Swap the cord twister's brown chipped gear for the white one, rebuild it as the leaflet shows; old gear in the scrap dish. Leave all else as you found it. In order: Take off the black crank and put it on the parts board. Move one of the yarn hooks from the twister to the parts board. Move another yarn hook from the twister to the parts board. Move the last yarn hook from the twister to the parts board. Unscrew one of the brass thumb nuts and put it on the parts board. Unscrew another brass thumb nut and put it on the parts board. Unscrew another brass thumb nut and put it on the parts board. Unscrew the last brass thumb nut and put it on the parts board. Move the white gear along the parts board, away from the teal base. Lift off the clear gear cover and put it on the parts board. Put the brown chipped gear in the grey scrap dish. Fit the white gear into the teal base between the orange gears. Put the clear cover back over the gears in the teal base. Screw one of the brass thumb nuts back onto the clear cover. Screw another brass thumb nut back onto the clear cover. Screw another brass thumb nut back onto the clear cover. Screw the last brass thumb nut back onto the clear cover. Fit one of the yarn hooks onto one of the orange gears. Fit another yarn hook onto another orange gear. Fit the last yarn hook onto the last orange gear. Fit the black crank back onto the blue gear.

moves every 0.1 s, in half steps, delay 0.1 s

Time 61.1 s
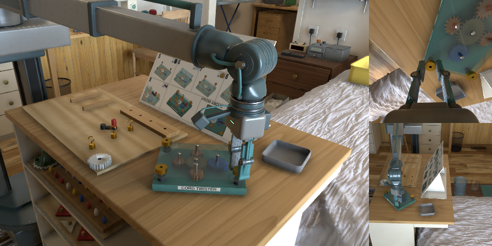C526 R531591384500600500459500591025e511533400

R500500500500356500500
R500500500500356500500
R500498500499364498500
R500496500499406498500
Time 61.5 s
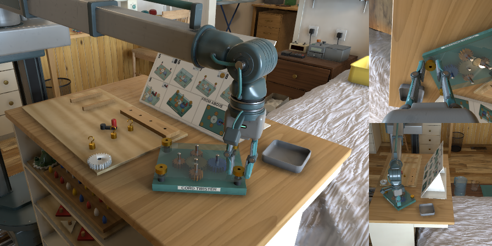C526 R531591384500600500404500526025e512533400

R500494500499452498500
hold
hold
hold
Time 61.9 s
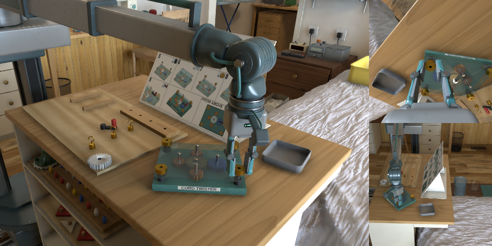C526 R531591384501600500401501485025e511532400

R493474505500508500500
R481454511500520500500
R448454527500548500500
R414474543500578500500
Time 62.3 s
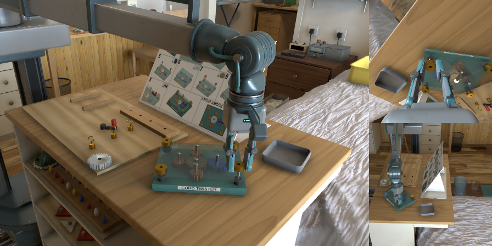C526 R530587385501600500401501489025e510528401

R392492555500600500500
R385498560500608500500
R385502560503610501500
R385502560503610501500
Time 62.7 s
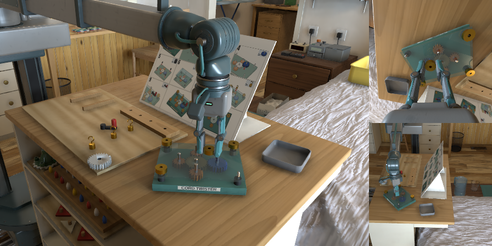C526 R513584394501600499409501542025e493526410

R386504562503610501500
R386502562500610500500
R383504560500610500500
R383504560500612500500
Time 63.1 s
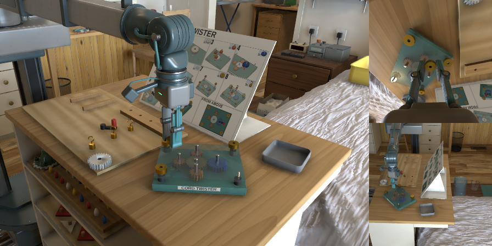C526 R493584405501600500456501590025e473526421

R383504560503612501500
R385504560503612501500
R389514558503608501500
R396528554501600502500
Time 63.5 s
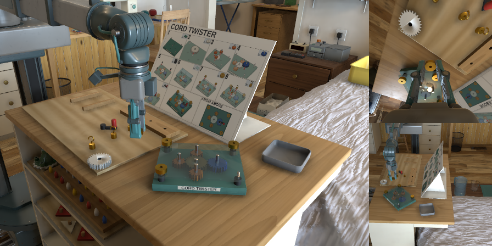C526 R472585415501600500523500597025e453526432

R425554539501574502500
R457572524500544500500
R484570510
R495550504500506500513
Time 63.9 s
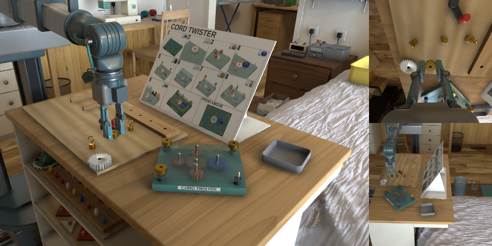C526 R457593423500600500566500575025e439533440

R498526501
hold
hold
hold
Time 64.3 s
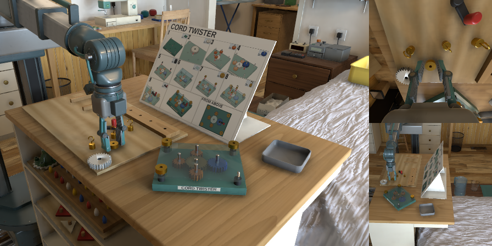C526 R456600423500600500568500573037e439539441

hold
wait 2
R500476500
R502450499500506500500
R516430497500534500500
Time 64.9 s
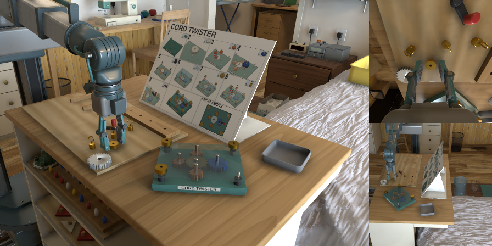C526 R456598423500600500568500573038e439538441

R530428494500568500500
R543448491500598500500
R551472488500614500500
R553490488500622500500
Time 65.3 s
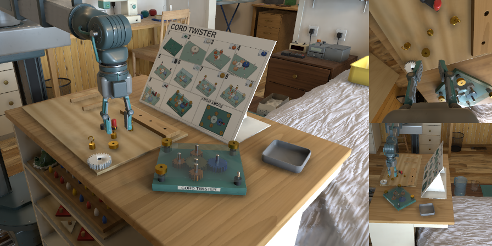C526 R462587422500600500593500538038e442528440

R555496487500626500500
R553498488500626500500
R553498488500626500500
R553498488499626498500
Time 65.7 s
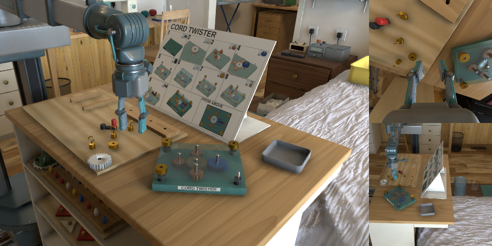C526 R471586420499600500593500463038e452527437

R555498487499626498500
R555498487499626498500
R553498488500626500500
R553498488500626500500
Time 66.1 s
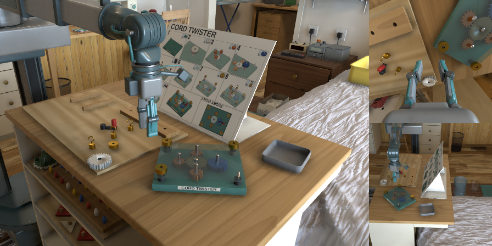C526 R481585418500600500540500408038e461527434

R551498488500622500500
R543498491500604500500
R533498492500580500500
R520498495499548498500
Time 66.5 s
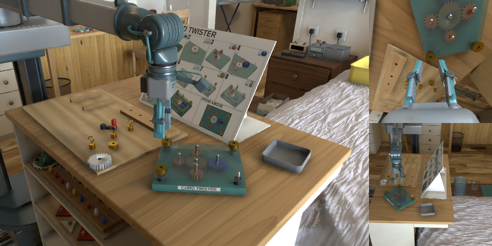C526 R490585416499600500471500404038e470526432

hold
hold
R500500500500502500500
hold
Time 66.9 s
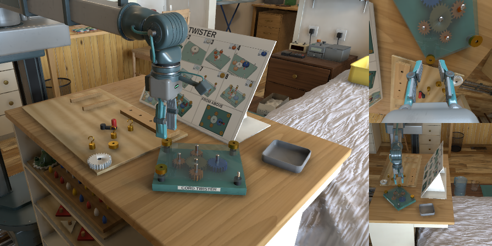C526 R491585415500600500457500410038e472526431

hold
R500518500
R500534500
R500542500
